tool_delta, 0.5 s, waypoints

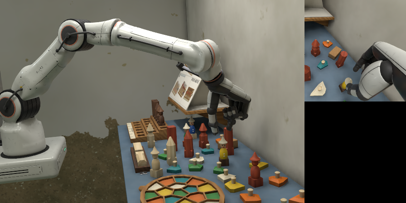R 214 300 1152, -9 98 16, 83 -1 56, 24, tips 21 35 176, 22 98 178, 9 62 105, -14 57 94, -30 55 84. Base. Camera 433, -1 17 99, 100 8 0

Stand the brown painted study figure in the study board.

R486498577500500499500t500500500i500500500m500500500r500500500l499500500 B500500500
